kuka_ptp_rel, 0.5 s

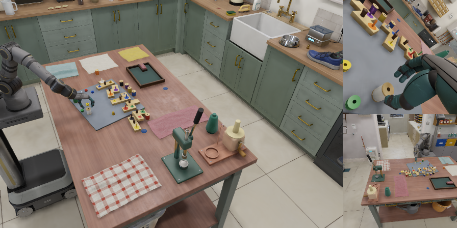R joints 43 17 -9 106 58 35 -82, 429 -315 70, 11 -2 -99, 97 -20 12, 36, tips 12 15 105, 20 64 105, 5 64 106. Torso joints 522. Base. Camera 243 -1625 1084, 39 65 -65, 88 -48 4

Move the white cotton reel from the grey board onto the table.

PTP_REL {A1 0.92, A2 1.03, A3 0.96, A4 1.18, A5 3.30, A6 -1.34, A7 -3.22}
GRIP(36.4)
